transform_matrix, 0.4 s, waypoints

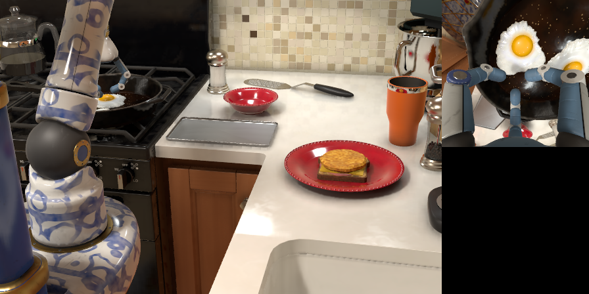R 519 169 1016, 0 0 -100, 100 9 0, 33, tips 0 -25 132, 21 12 133, -21 12 132. Base. Camera -820 -628 1539, 86 31 -41, 33 -94 -3
matrix: -0.089 0.996 0.001 0.519 0.996 0.089 -0.003 0.169 -0.003 0.001 -1.000 1.016; gripper: 0.033; thumb: 0.000 -0.025 0.132; index: 0.021 0.012 0.133; middle: -0.021 0.012 0.132
base: 0.000 0.000 0.000

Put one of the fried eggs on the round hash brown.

matrix: -0.098 0.995 0.001 0.524 0.995 0.098 -0.003 0.158 -0.003 0.001 -1.000 0.952; thumb: 0.000 -0.025 0.133; index: 0.021 0.013 0.133; middle: -0.021 0.013 0.133
